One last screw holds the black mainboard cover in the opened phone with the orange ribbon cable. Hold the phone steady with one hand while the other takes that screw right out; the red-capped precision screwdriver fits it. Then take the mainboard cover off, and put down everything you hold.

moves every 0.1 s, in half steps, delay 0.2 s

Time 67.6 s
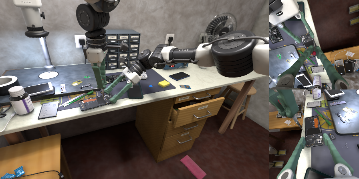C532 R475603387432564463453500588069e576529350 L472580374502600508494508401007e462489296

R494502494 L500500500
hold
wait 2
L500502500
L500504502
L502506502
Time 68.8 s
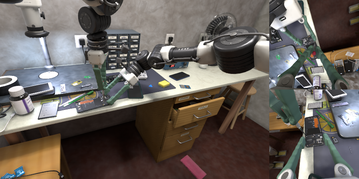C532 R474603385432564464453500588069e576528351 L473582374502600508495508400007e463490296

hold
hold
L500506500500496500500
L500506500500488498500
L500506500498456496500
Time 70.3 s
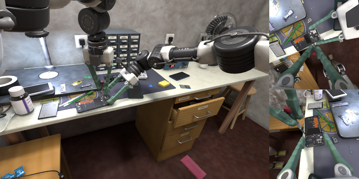C532 R474603385432564464453500588069e576528351 L473582375502600509600498503007e463499298

L500506500496400490500
L500506500496400490500
L500506500498400492500
L500506500498402492500
L500506500498402490500
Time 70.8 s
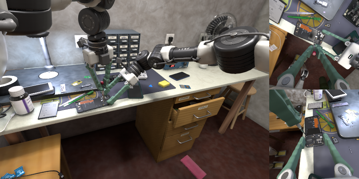C532 R474603385432564464453500588069e576528351 L473582374501600509558492581007e463500298

L500506500498400490500
L500506500496400490500
L500506500496402490500
L500506500498402492500
L500506500498400492500
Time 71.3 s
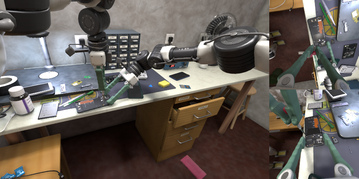C532 R474603385432564464453500588069e576528351 L473582374502600509472492596007e463500298

L500506500498400490500
L500506500498402490500
L500506500498402490500
L500504500496400490500
L500504500496400490500
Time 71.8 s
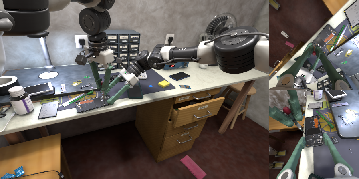C532 R474603385432564464453500588069e576528351 L473582374501600509411497545007e462500298

L500504500498402490500
L500506500498402490500
L500506500498402490500
L502504500498402492500
L500504500498420492500
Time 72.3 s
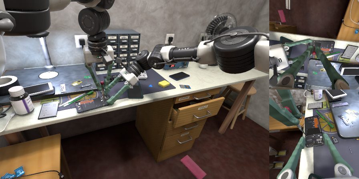C532 R473603385432564464453500588069e576528351 L473582374502600509414506449007e463500298

L500504502498446494500
L500498502498472496500
L500492500
L500490500500510502500e498476492
L500492500502530502500e492468494
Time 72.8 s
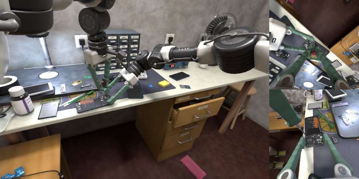C532 R473603385432564464453500588069e576528351 L473582374502600508444508418007e464499298

Re496502498 L500496500502560504500e496466492
L498500500502588506500
L500502498502594508500
L498498502502588508500
L500500500502582508500
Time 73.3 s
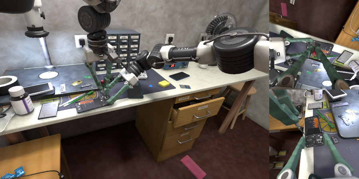C532 R473603385432564463452500588069e576528350 L473581374502600508410506456007e463493297

L500500500502582508500e498496500
L500500500502582508500
R500504500 L498502500500582506500e504502504
L500498500502582508500
L500502500502582508500e498502500
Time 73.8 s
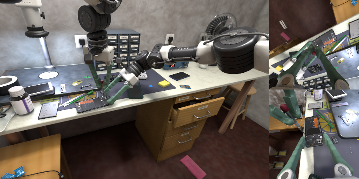C532 R473603385432564463453500588069e576528350 L473580374502600508408499539007e463490296

L500500500502582508500
L498502502500582506500e504502504
L500500502502582506500e500502500
Re498502498 L500500500502582508500e500502500
L498498500502582508500e500500500
